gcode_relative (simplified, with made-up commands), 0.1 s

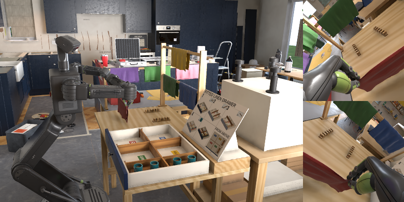R 435 32 158, 2 0 -100, 100 -7 2, 0, tips 15 37 124, 25 49 125, 6 49 125, -10 43 56, -22 42 51. L 443 282 158, 1 -1 -100, -100 7 -1, 0, tips 15 -33 125, 24 -46 124, 7 -48 126, -10 -43 56, -22 -41 51. Base. Camera -87 -1713 717, 36 89 -28, 93 -37 0

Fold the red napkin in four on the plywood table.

T1 G91 G1 X-0.2 Y-8.0 Z1.9
T2 G91 G1 X-0.5 Y-7.9 Z2.0
